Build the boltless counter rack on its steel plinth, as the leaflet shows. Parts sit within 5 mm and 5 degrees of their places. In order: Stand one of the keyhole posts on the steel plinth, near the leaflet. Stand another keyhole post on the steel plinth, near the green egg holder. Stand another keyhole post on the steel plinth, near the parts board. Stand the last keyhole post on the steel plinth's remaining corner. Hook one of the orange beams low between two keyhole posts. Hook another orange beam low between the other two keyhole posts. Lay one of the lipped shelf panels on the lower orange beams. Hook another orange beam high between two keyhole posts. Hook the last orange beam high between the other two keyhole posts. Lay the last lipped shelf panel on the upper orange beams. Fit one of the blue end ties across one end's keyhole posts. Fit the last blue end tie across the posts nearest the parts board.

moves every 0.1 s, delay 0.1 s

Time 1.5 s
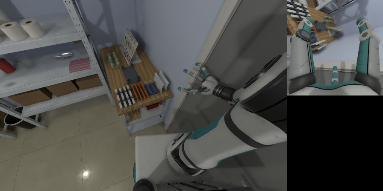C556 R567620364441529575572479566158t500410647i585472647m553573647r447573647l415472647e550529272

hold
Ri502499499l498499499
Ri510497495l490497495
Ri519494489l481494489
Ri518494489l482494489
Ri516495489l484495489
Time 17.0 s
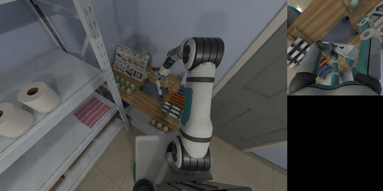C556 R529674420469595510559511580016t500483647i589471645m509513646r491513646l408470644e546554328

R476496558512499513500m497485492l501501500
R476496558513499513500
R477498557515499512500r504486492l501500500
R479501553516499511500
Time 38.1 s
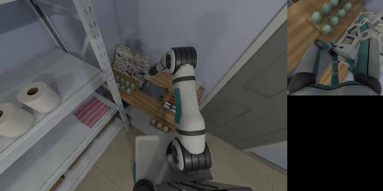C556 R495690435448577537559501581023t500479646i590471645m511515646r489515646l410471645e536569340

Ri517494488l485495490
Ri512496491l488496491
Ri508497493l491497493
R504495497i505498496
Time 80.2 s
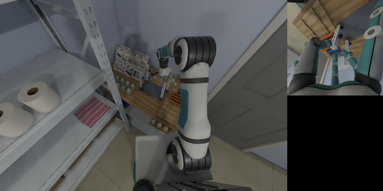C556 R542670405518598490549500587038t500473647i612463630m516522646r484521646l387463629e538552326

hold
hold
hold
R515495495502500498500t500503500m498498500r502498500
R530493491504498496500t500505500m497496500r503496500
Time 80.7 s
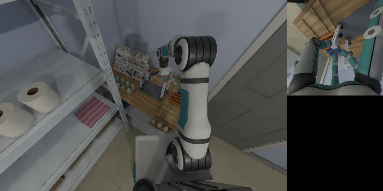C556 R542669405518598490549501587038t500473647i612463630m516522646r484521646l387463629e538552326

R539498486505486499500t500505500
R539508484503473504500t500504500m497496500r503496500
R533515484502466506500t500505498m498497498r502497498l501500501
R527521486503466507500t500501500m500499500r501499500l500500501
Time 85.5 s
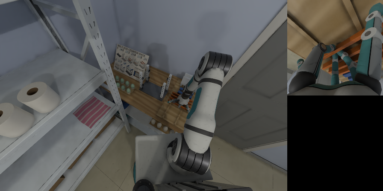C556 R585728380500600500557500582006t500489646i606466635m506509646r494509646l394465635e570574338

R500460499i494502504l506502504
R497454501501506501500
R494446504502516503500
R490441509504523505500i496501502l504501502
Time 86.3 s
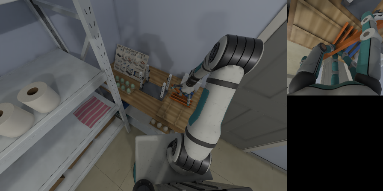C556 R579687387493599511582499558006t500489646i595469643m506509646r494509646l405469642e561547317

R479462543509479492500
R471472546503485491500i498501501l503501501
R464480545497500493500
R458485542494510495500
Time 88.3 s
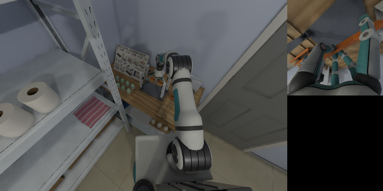C556 R534702435500600499554500584006t500489646i591471645m506509646r494509646l410471645e539586348

R504510504
hold
hold
hold
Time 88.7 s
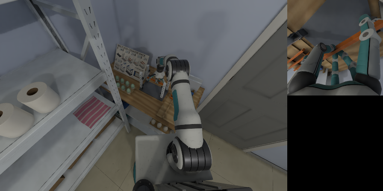C556 R535708437500600500554500584006t500489646i591471645m506509646r494509646l410471645e539592350

Rt500522485i498500500m489482487r511481486
hold
hold
hold
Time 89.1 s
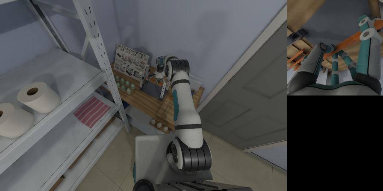C556 R535708437500600500554500584006t500489646i588471645m506509646r494508646l410471645e539592350

hold
R501498498
hold
R502498499
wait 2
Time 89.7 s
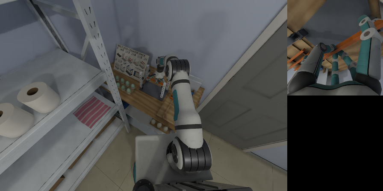C556 R535708437500600500554500584006t500489646i589471645m506509646r494508646l410471645e539591350

hold
R501499501500500501500
R503499503500499503500
R504499504500499503500
R505500504
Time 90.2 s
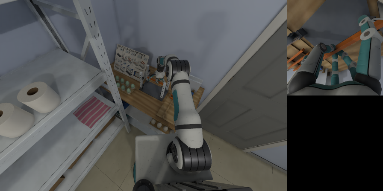C556 R535708438499600500554501584006t500489646i589471645m506509646r494508646l410471645e540592351

R504499504
R503499503
R503499503
R504500503
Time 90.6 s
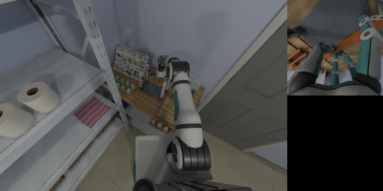C556 R537708440497600500553502585006t500489646i589471645m506509646r494508646l410471645e541595351

R504499504
R504499503
R503501502
R501504500
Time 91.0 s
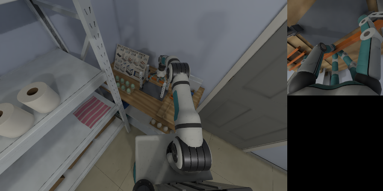C556 R538709442497600500553502585006t500489646i589471645m506509646r494508646l410471645e542597352

R500505499
R500504499
R501504499
R501504499
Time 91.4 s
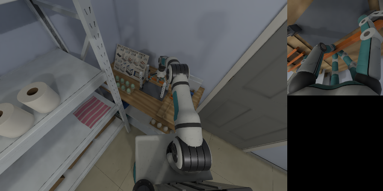C556 R538711442497600500553502585006t500489646i589471645m506509646r494508646l410471645e542600352

R501505499
R501505498
R501504498
R501502499
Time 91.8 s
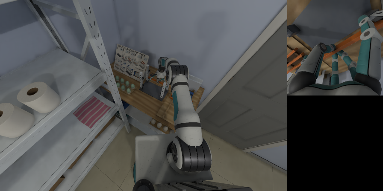C556 R538714442497600500553502585006t500489646i589471645m506509646r494508646l410471645e542601353

hold
hold
hold
Rt500512493m495490493r506490493
Rt500499500m500499500r500499500
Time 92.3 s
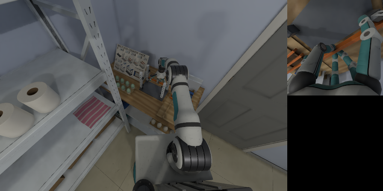C556 R538714442497600500553502585006t500489646i589471645m506509646r494508646l410471645e542602353

Rm500501500r500501500
Rm500501500r500501500
Rt500501499m500501499r500501499
Rt500500499i502500499m501501499r499501499l498500499
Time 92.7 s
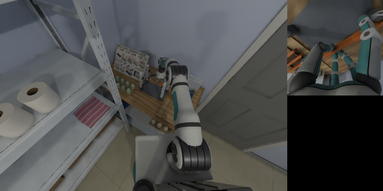C556 R538714442497600500553502585010t500486647i589471645m507510647r493510647l410471645e542602353

Rt500496499i504499498m503504499r497504499l496499498
Rt500492499i514496493m504505500r496505500l487496493
Rt500493500i514495492l484495490
Rt500497500i516495489l485495490
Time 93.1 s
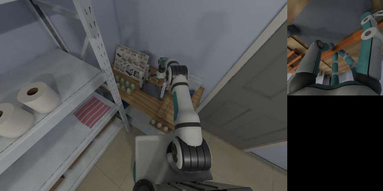C556 R538714442497600500553502585020t500481646i597468641m510514646r490514646l402468641e542602353

R501493498i511496491l489496491
R500483498t500501500i509497493r499501500
R498472496l496499496
R495464490
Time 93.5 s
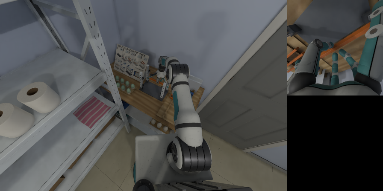C556 R538710442497600500553502585024t500479646i611463630m511516647r489516647l389464631e542599352

R493455487
R494448489
R496444492499500500500
R498443494
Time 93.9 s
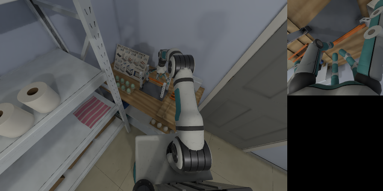C556 R536690438497600500553501585024t500480646i612463630m511516647r488516647l388464629e541583348

R498448495
R499458495
R499472496
R500487498
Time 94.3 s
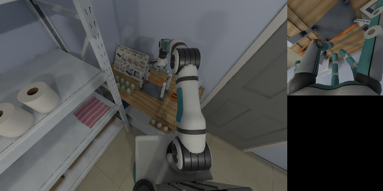C556 R534670436497600500553502585024t500480646i612463630m511516647r488516647l388464629e540571342

hold
hold
hold
R514494493499501500500
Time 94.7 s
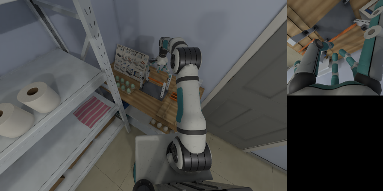C556 R534669436497600499553502585024t500480646i612463630m511516647r488516647l388464629e540570341

R529490487
R543487481499502500500
R551487477499502499500
R555493474501502498500
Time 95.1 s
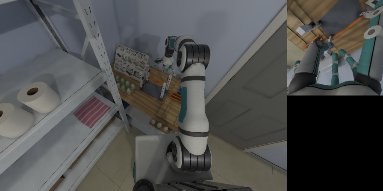C556 R545666432497600498555503584024t500480646i612463630m511516647r488516647l388464629e545565338

R554501472503501498500
R550513470503500499500
R544524468503500499500
R536534466501500499500
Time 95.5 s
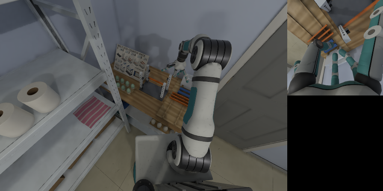C556 R569668419499600502556499583024t500480646i612463630m511516647r488516647l388464629e553557330

R529539465499499499500
R524542464
R521544464498499500500
R519546465
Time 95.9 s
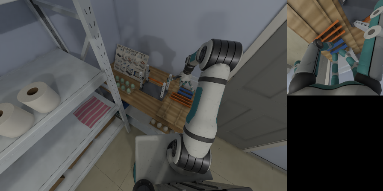C556 R581685404500600501555499583024t500480646i612463630m511516647r488516647l388464629e560556328

R518547466
R515548469
R512547473500499499500
R507540482
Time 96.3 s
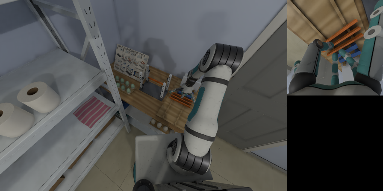C556 R588703392499600500555500584024t500480646i612463630m511516647r488516647l388464629e566562331

R503529491
R501515496
hold
hold
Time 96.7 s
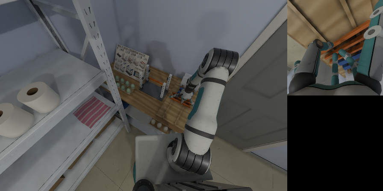C556 R590717387500600500554500584024t500480646i612463630m511516647r488516647l388464629e570569335

hold
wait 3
R500499500
hold
hold
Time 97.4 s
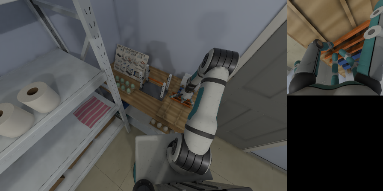C556 R590717387500600500554500584024t500480646i612463630m511516647r488516647l388464629e570569335

R499500499
hold
R500499499
R501505500
R501515501
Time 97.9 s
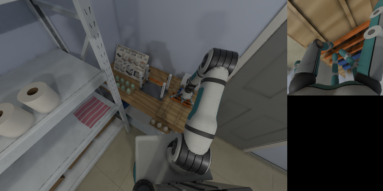C556 R590717387500600500554500584024t500480646i612463630m511516647r488516647l388464629e570569335

R500522501
R500520500
R500516499
R500514499
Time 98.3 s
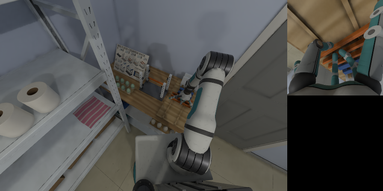C556 R590725388500600500554500584024t500480646i612463630m511516647r488516647l388464629e571575338

R500510499
R500505499
hold
R500502499499500501500m501502500
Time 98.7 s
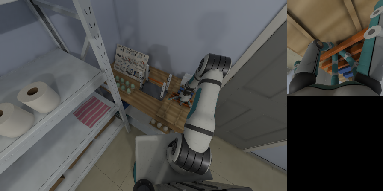C556 R590729388501600500554499584023t500480646i612463630m511515646r488515646l388464629e571578340

Rm501502501
Rm501503501r500502501
hold
Rm500501500
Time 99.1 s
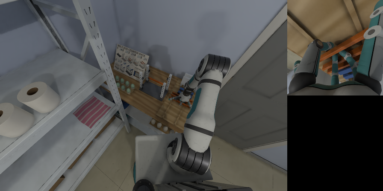C556 R590730388500600500554500584024t500480646i612463630m512516646r488516646l388464629e572579340

hold
Rt500503500m498497500r502497500
Rt500504500m497496500r503495500
Rt500504500m497496500
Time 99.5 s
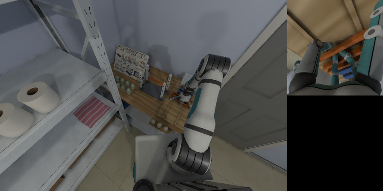C556 R590729388500600499554501584024t500480646i612463630m512516647r489516647l388464629e572579340

Rt500504500m497495499r503495499
Rt500504500m497495499r504495499
Rt500504500m497496500r503495500
Rt500505500m497496500r503496500
